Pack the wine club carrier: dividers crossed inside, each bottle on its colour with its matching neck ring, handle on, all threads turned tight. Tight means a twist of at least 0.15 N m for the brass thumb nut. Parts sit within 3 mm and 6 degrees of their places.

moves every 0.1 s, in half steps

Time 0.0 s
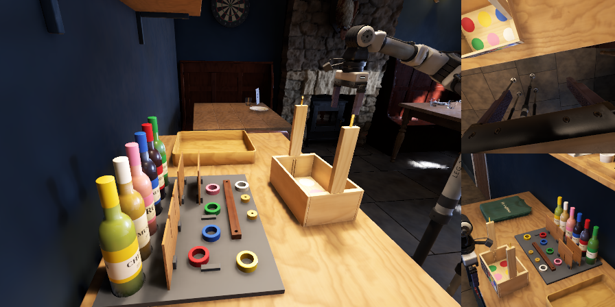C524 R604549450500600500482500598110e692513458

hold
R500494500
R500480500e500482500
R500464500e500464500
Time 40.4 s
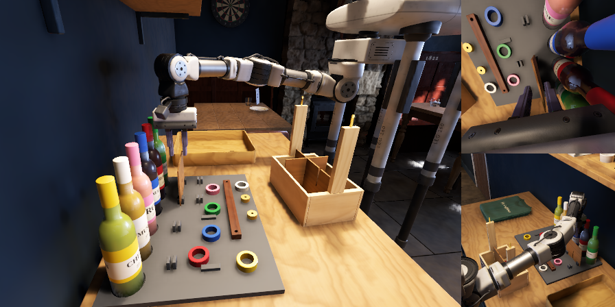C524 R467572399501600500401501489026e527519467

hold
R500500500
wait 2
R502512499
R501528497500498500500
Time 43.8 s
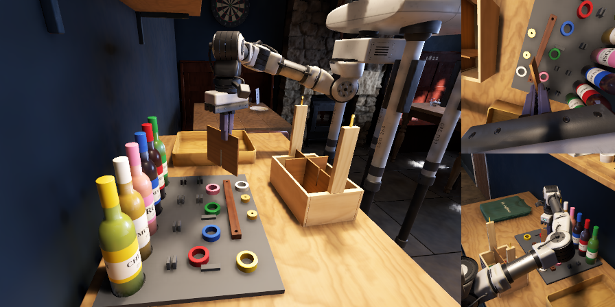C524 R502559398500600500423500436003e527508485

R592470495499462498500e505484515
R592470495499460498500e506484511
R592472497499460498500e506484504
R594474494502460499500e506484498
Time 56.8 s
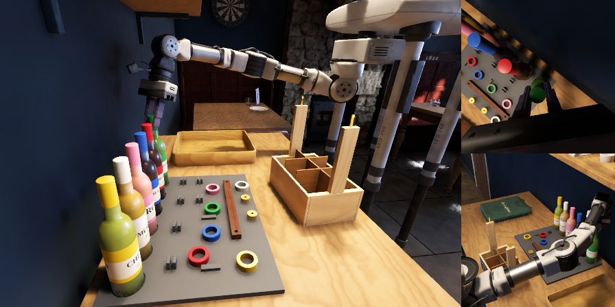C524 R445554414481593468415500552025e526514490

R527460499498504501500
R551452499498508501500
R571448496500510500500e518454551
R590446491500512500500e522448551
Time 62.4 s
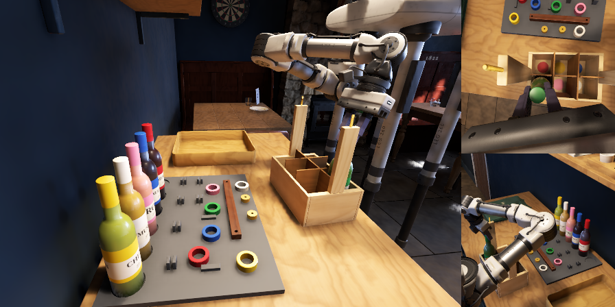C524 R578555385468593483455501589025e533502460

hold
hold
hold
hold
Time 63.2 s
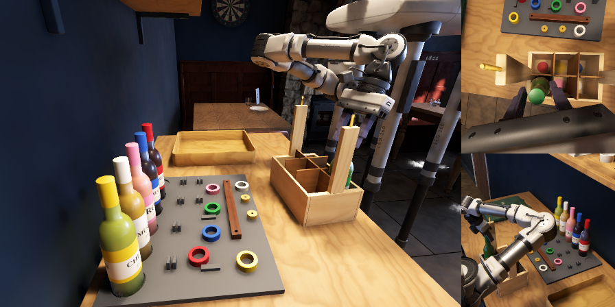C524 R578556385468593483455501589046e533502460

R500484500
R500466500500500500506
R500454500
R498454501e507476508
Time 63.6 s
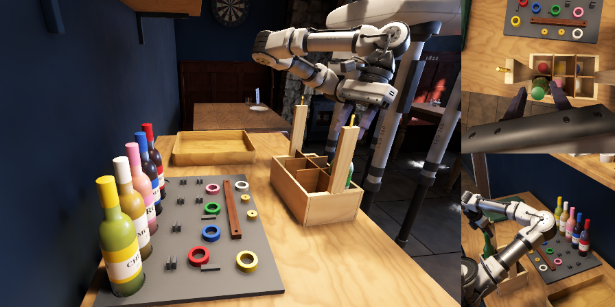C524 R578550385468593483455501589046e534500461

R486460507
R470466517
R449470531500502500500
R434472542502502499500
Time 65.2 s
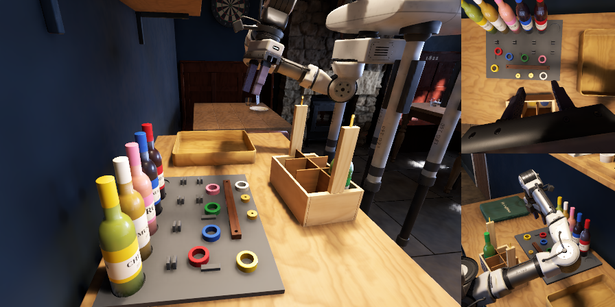C524 R516528409472595488464501593052e529506500

R486496503
R496498499
hold
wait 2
B500502500
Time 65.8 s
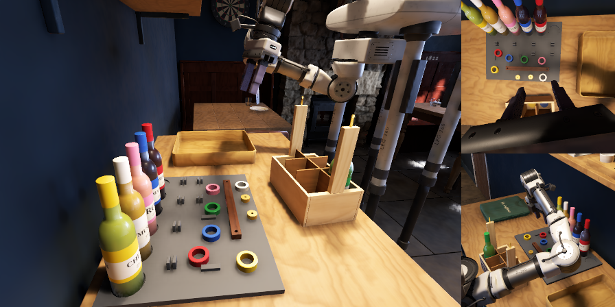C524 R515528409471595488464501593052e529506500

B500506500
B501511500
B501515500
B501519500
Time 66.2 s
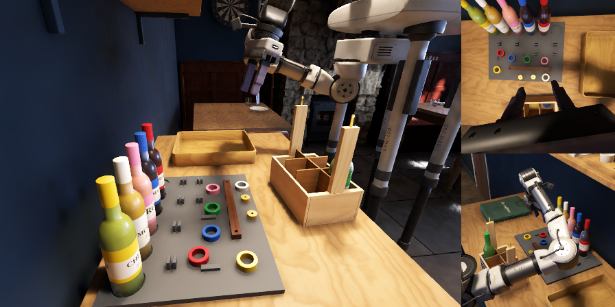C524 R516528404471595488464501593052e529506497

B501523500
B501527500
B501531500
B501534500
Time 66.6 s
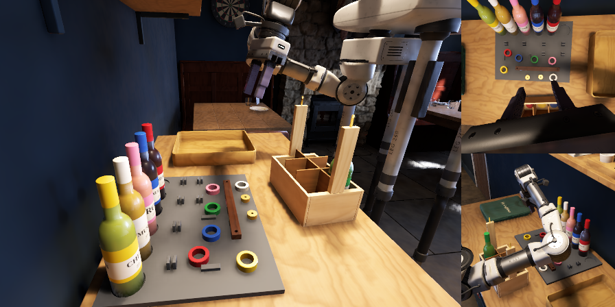C524 R518528393471595488464501593052e531506486

B502537500
B502539499
B502541499
B502543500
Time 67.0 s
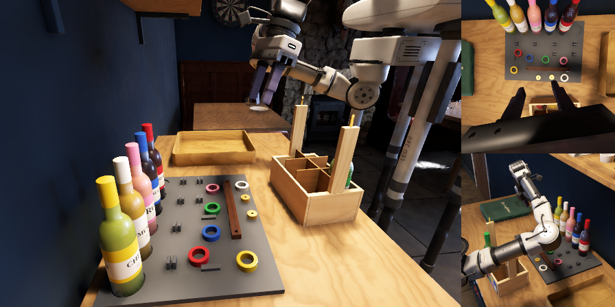C524 R520528376471595488464501593052e533506470

B502545500
B502545500
B502545500
B502545500
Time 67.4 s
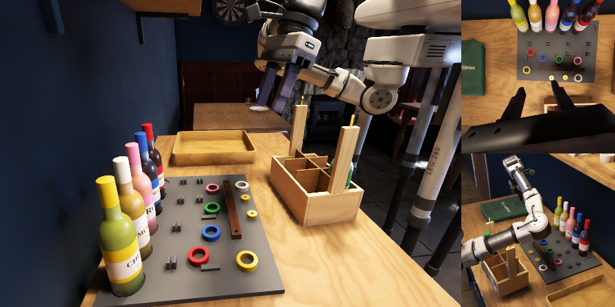C524 R522528357471595488464501593052e536506451

B502545499
B501544499
B501543500
B502541500
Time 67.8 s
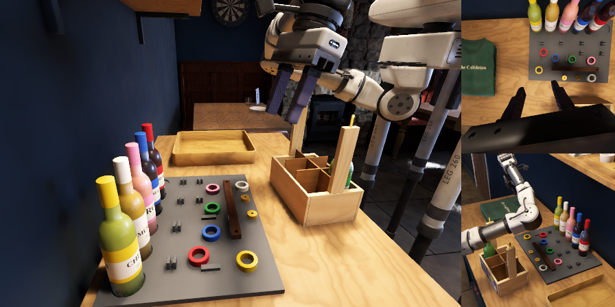C524 R525528339471595488464501593052e538506433

B502539500
B502536500
B501533500
B501529500
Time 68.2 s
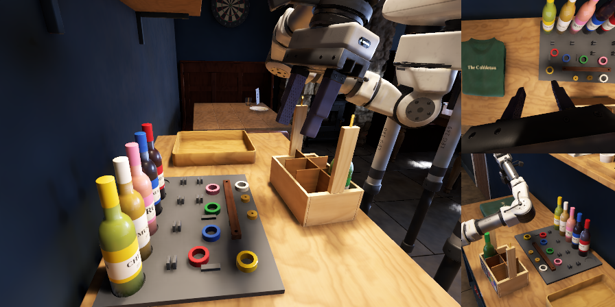C524 R526528325471595488464501593052e540506417

B501526500
B501522500
B501519500
B501514500
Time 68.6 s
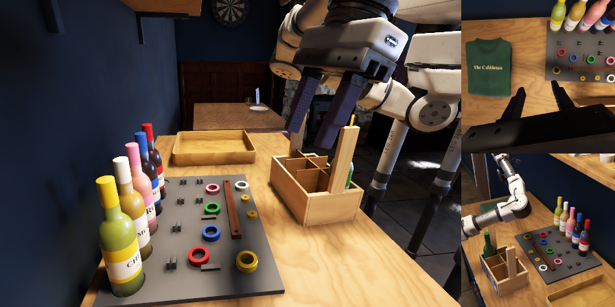C524 R528528316471595488464501593052e541506408

B500510500
hold
hold
hold
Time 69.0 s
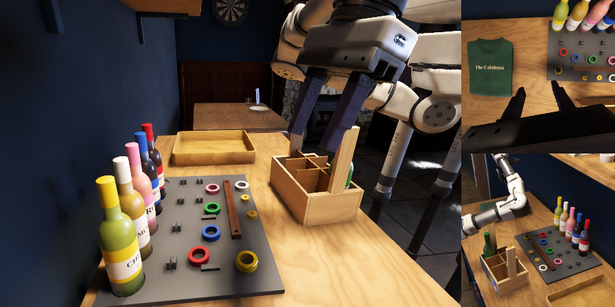C524 R528528314471595488464501593052e542506405

hold
hold
hold
hold
hold
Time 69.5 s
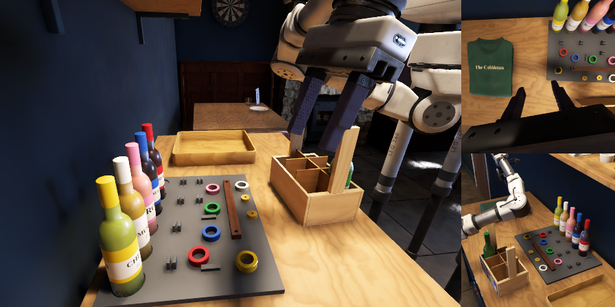C524 R528528314471595488464501593052e542506405

R486508507e507488513
R467516516e511484526
R446524528501502497500e507498531
R429530534e499520528
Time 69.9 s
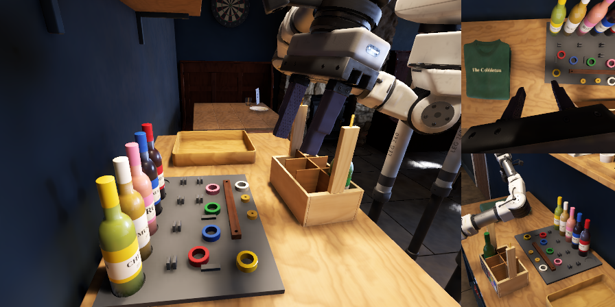C524 R522531317472595489464501593052e543504410

R413538537501502497500e497530527
R408540539501502497500e497528522
R404536540501504497500
R403534538
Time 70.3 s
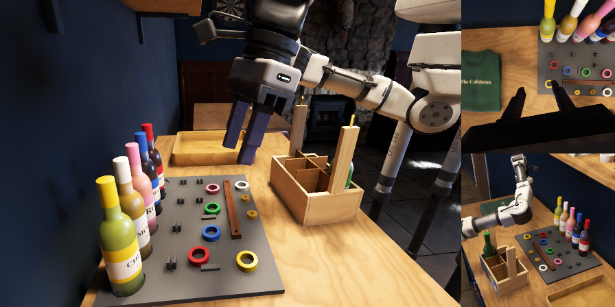C524 R503538325474596490466501594052e543510414

R401532537500504500500
R400528535502506499500
R398520536502506499500e494506483
R398514534501506497500
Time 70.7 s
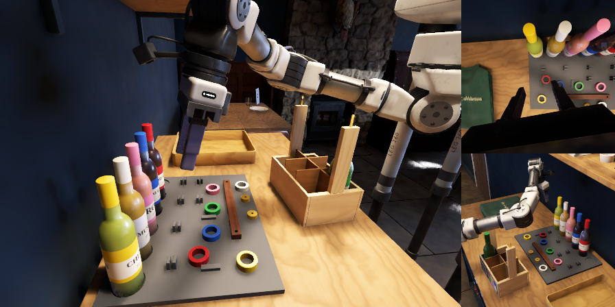C524 R482545333475596492469500595052e541514412

R395506533501506497500
R396500530502506499500
R406494527500506500500
R421490522500506500500
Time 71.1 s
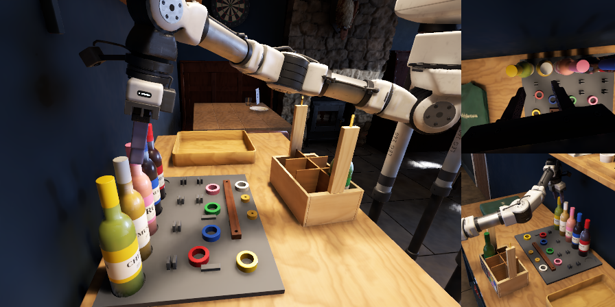C524 R461545340477597493474500596052e539515402

R443490514
R466492506501504502500
R484496502
hold
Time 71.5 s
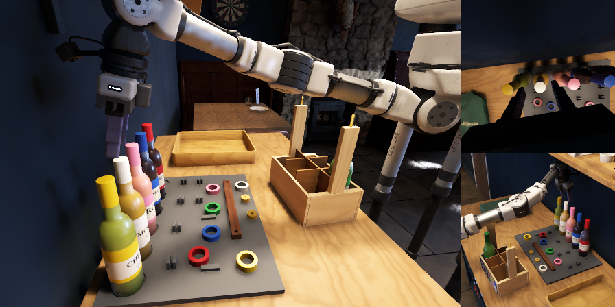C524 R452544342477597494476500597052e538514393

hold
hold
hold
R500514500
R501530502e496510514
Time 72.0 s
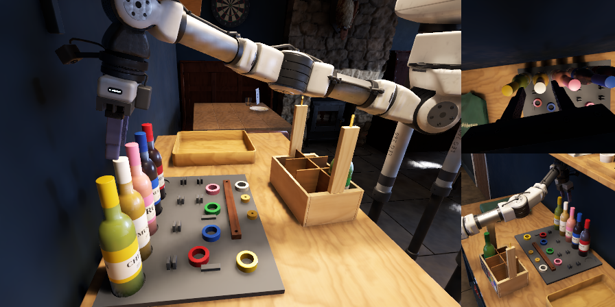C524 R452546342476597494476500597052e538514393

R501548502e497518520
R501554502
R500546500
R500528500
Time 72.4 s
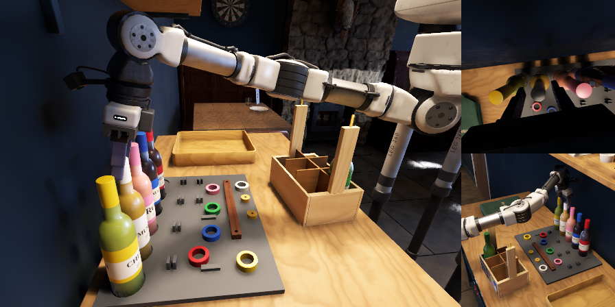C524 R452556342476597494476500597052e538519397

R500514500
hold
hold
R500498500500498500460
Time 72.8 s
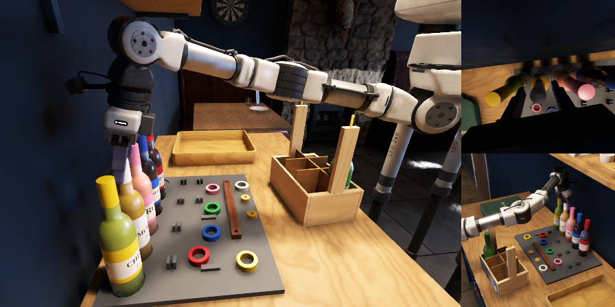C524 R452557342476597494476500597052e538520398

R500498500500498500460
R500500500500500500460
hold
R499500498500500500463
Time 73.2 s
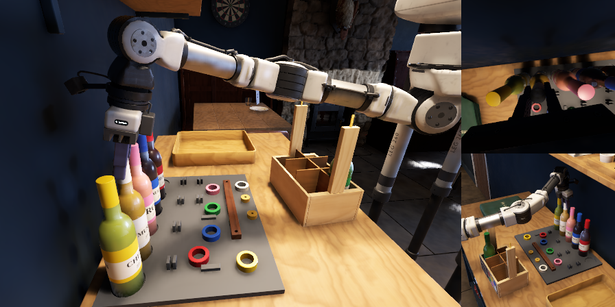C524 R452557342476597494476500597025e538520398

hold
hold
R502500499
hold
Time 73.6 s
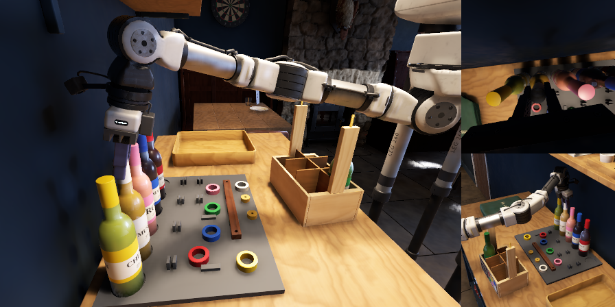C524 R452557342476597494476500597025e538520398

hold
hold
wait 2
R500486500
R502474499
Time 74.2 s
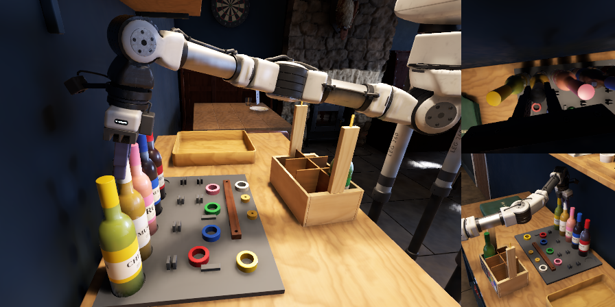C524 R452556342477597494476500597025e538520398

R513464502
R530464506501502502500
R554462515500504500500e509482556
R574460516500506500500e515480573
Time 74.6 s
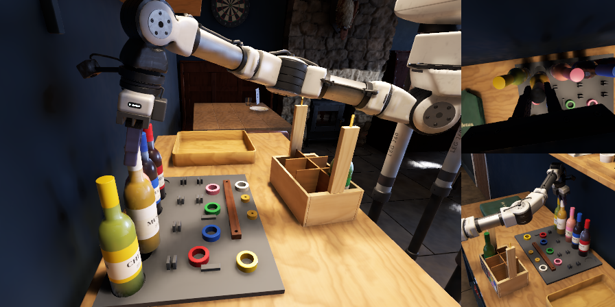C524 R460549344476597495478500597025e539517403

R594462513500506500500e519482576
R604464506500506500500e520486569
R607470498499506498500e521486558
R607470490500506500500e518486545
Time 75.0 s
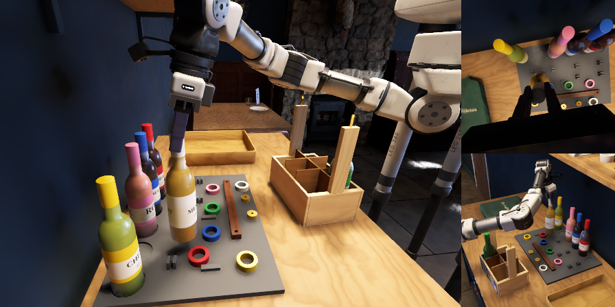C524 R481543344476597496482500598025e543514418

R608472483500506500500e516484533
R607468479500506500500e514478523
R605466473500506500500e513474512
R602464470500506500500e509472501
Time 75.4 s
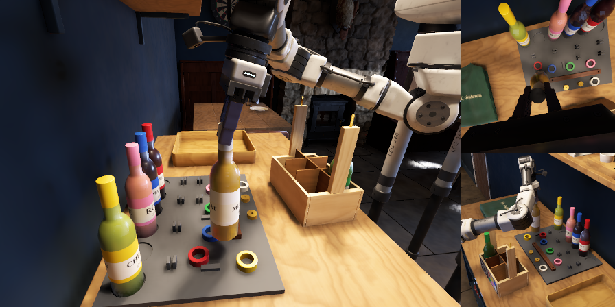C524 R503537340476597497486500599025e546510423

R601460468500506500500e506472494
R599458467500508500500e506468487
R598458465498508501500e506464481
R595458464498506501500e506460475
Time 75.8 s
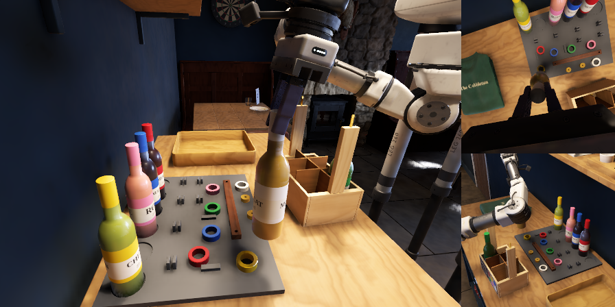C524 R523530333476597498491500600025e547503421

R586460467500506500500e505462473
R573464472500506500500e505466473
R552472479e505474479
R531480487
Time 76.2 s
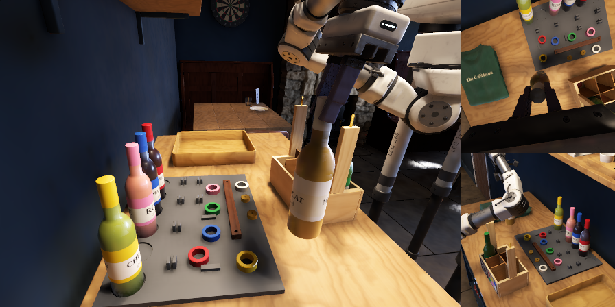C524 R536524329476597499494500600025e548497415

R515490495500502500500
hold
hold
hold
B500499500
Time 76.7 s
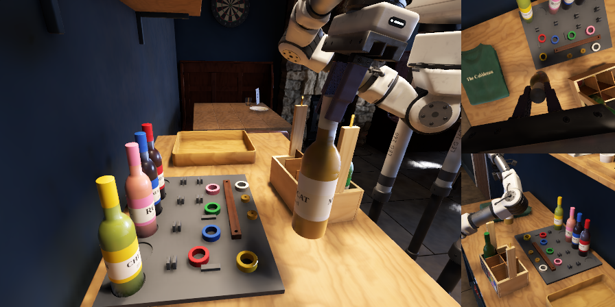C524 R538524328476597499495500600025e548496414

B500496500
B500492500
R501494502 B499488500
B499484500
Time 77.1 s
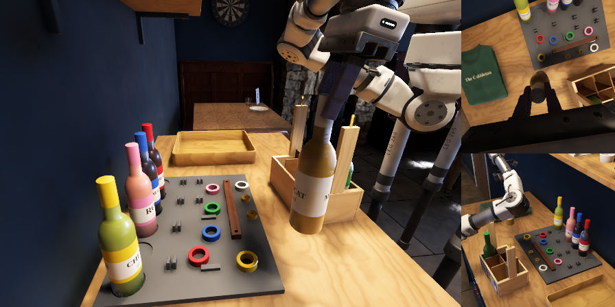C524 R537524331476597499495500600025e548496417

B499480500
B499476500
B499472500
B499469501
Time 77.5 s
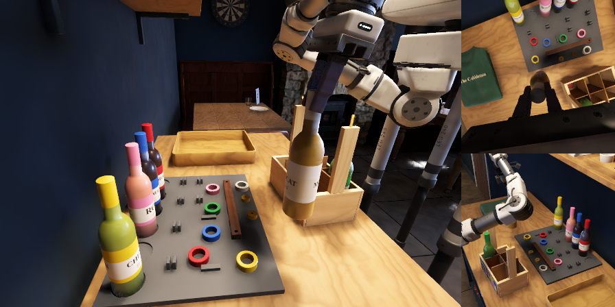C524 R536524342476597499495500600025e546496427

B499466501
B498463500
B498461500
B498459500
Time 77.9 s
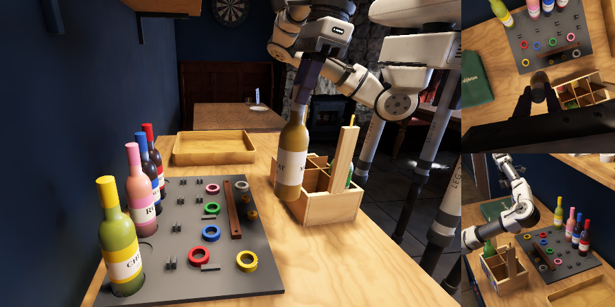C524 R534524355476597499495500600025e544496442

B498457501
B498456500
B498455500
B498455500
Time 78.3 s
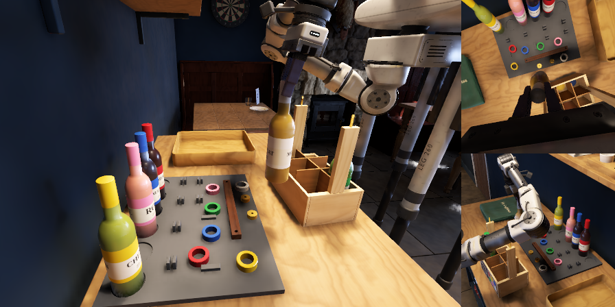C524 R532523376476597499495500600025e542496460

B498454501
B498454501
B498455500
B498456500
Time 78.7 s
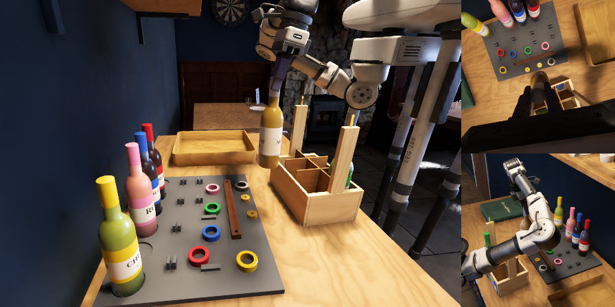C524 R529523395476597499495500600025e539496479

B498457500
B499459501
B499462501
B499464500
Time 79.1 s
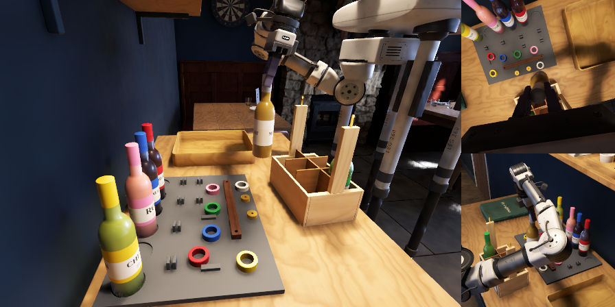C524 R527524411476597499494500600025e537496496

B498467500
B498470500
B499473500
B499476500
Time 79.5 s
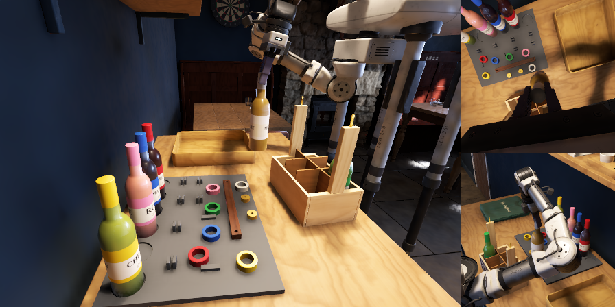C524 R525523423476597499495500600025e535496509

B499480500
B499484500
B500489500
B500493501
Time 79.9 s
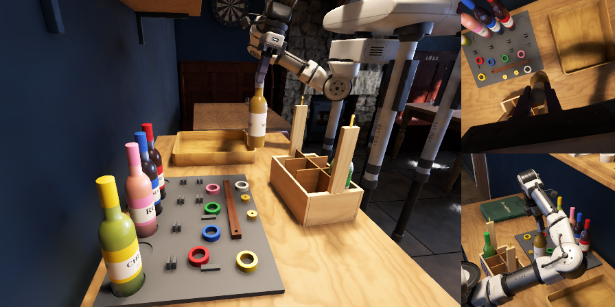C524 R525523429476597499495500600025e534496516

hold
hold
hold
R514492491
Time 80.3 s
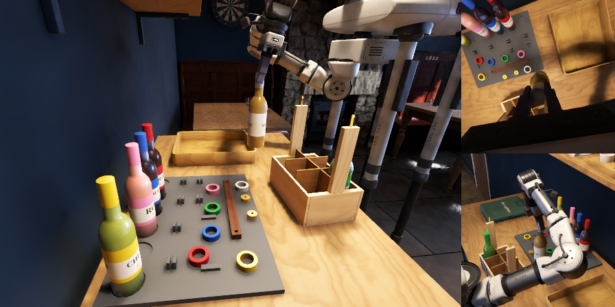C524 R525523429476597499494500600025e534496516

R527490480500502500500
R546484462
R559482451500504500500
R574480446
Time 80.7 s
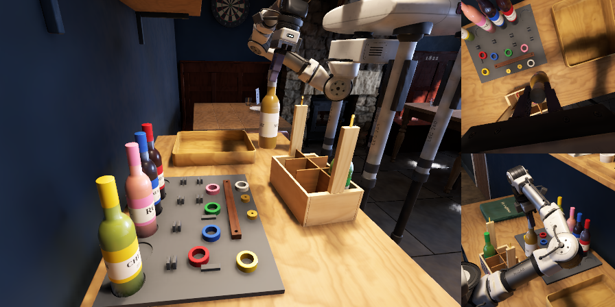C524 R533521422477597499496500600025e534492509

R583480447501504502500
R590482455501506502500e518458443
R596486470499506503500e511476447
R595494498498506501500e499498462
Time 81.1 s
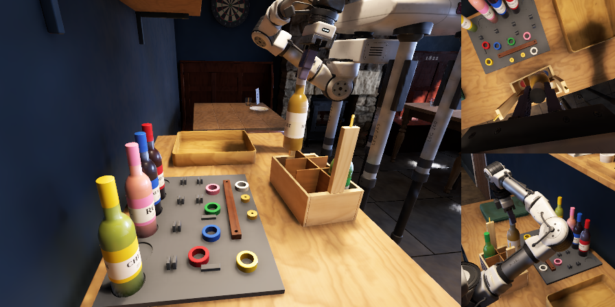C524 R554519413475597500500500600025e537485496

R591502523500506500500
R575506539502506499500
R562504542500506500500
R542502534
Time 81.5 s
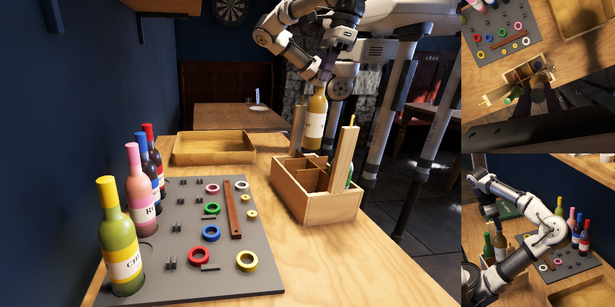C524 R569520420476597501504500600025e537484495

R523502524501502502500
R510500511
hold
hold
hold
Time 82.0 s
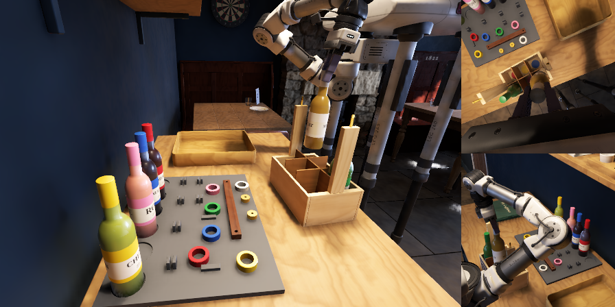C524 R571521422475597501505500600025e538483496

hold
R498512501499500498500
R496530501499500496500
R498552501
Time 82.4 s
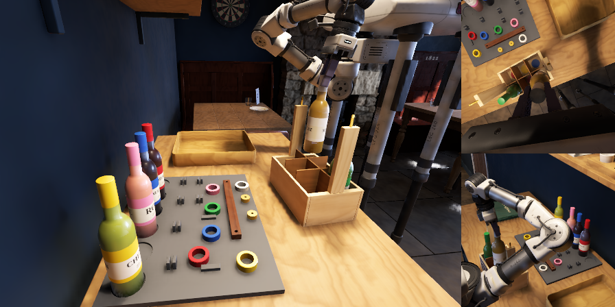C524 R571526422477597500505501600025e537485497

R500564500
R503570501
R503570501
R503570501
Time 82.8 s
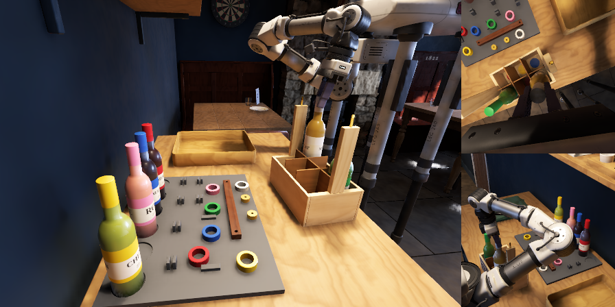C524 R571539422477597500505501600025e533491497

R501566502
R503548501
R502530499
R502512499
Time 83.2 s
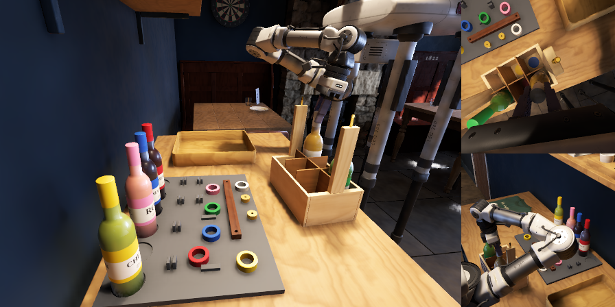C524 R571552422477597501505501600025e531495496

hold
hold
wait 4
R500502500
R500510500
